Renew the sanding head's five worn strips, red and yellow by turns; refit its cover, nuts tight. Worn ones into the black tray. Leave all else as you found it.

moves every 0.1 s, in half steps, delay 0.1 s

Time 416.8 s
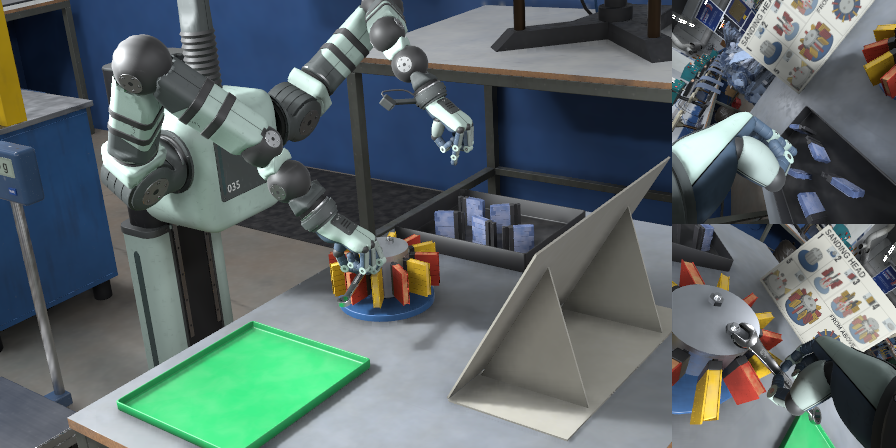C522 R497672622504600509592500461001t515530591i515551592m506537558r492535551e420575623 L546650698500600500423500563000t518463568i515460605m505463563r492467556e519589778

R498488497t500507497i501493497m500500498r500501498
R497482499
R498474501t501507496m500500498r500501498
R487464494500488500500
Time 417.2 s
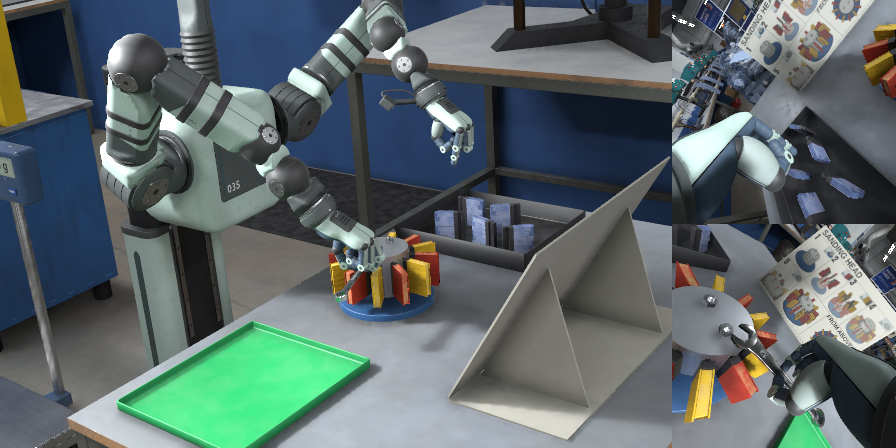C522 R497669621504600509592500461001t515530591i515550591m506537555r492535549e419574623 L546650698500600500423500563000t518463568i515460605m505463563r492467556e519589778

R465452479498466501500
R447452465498446501500
R433466458500432500500
R428482454500424500500
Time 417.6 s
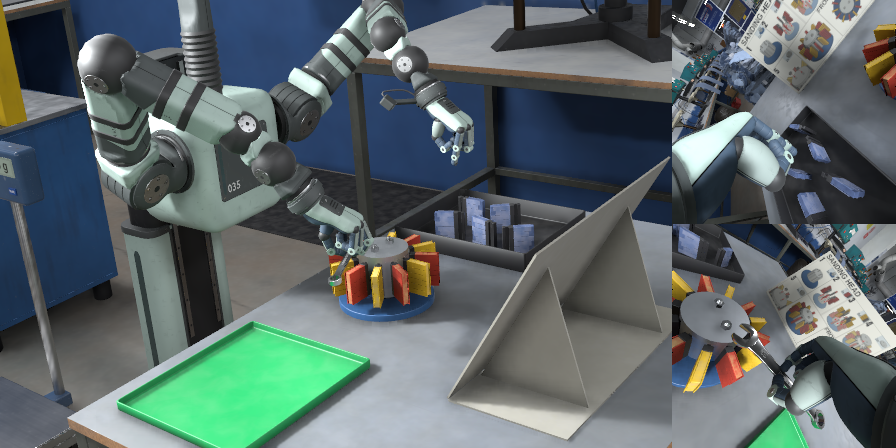C522 R491661617502600509598500482001t515530591i515550591m506537554r492536548e405574620 L546650698500600500423500563000t518463568i515460605m505463563r492467556e519589778

R429490453498420501500
R429492455498420501500t500507496m500501499r500501499
R429496455498420501500
R428498454497420499500
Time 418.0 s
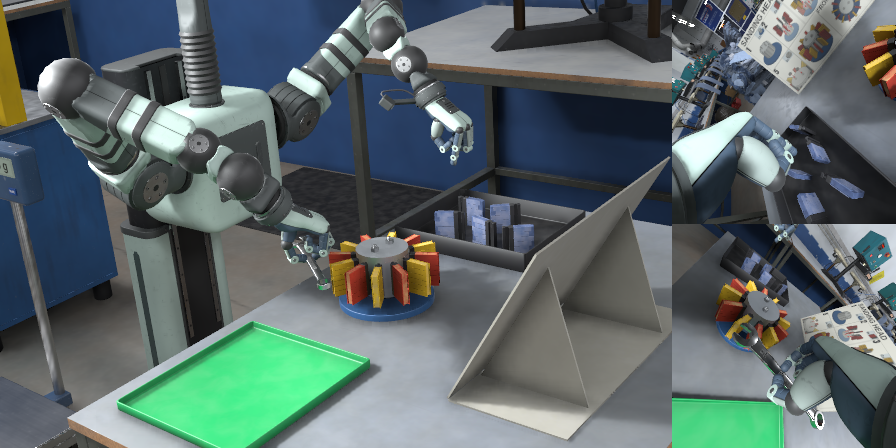C522 R476658607497600508592500539001t515530591i515550591m506538554r492536548e393580614 L546650698500600500423500563000t518463568i515460605m505463563r492467556e519589778

R425500453498420501500
R426500455498422501500
R429500455498422501500
R429502455498420501500
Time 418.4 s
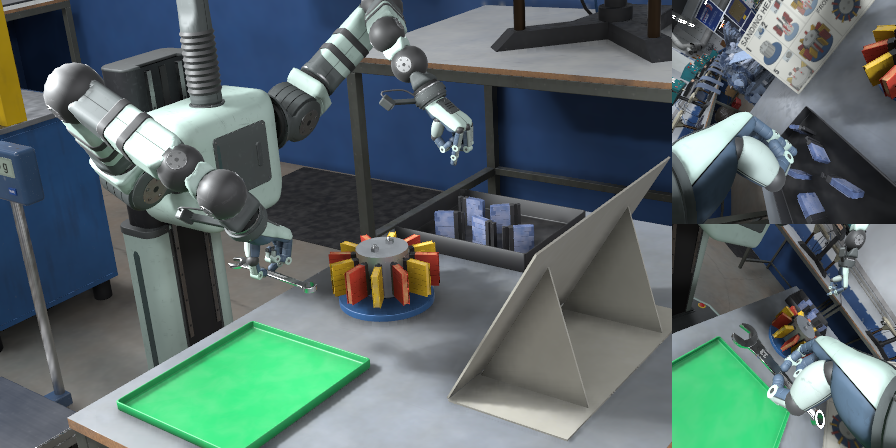C522 R460657597494600505555499584002t515530591i515550591m506538553r492537547e397581612 L546650698500600500423500563000t518463568i515460605m505463563r492467556e519589778

R427504456498420501500
R427508456497420502500
R429512455497420502500
R429522455498422504500
